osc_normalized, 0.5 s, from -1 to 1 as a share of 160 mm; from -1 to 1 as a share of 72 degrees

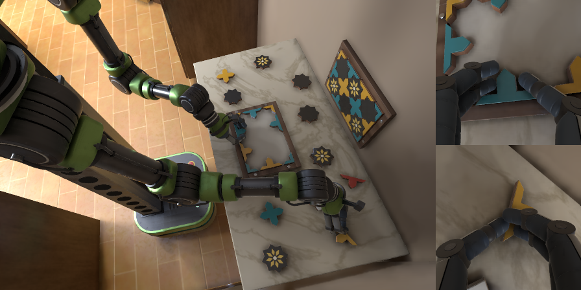R 677 -447 862, 22 -63 -74, -72 -62 31, 0, tips 0 -8 143, 12 2 143, -12 11 146. L 460 -49 871, 67 7 -74, -16 -96 -23, 23, tips 0 20 145, 12 -19 146, -12 -21 147. Camera 382 -495 1670, -2 46 -89, 98 -18 -12

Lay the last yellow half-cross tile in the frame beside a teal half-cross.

[0.034, -0.007, 0.002, 0.005, -0.006, -0.436, 1.00, 0.000, -0.031, 0.019, 0.000, 0.030, 0.014, 0.000, 0.035, 0.016, 0.023, -0.003, 0.137, 0.000, 0.000, 0.000, 0.61, 0.000, 0.000, 0.000, 0.000, -0.008, -0.001, 0.000, 0.000, 0.000]
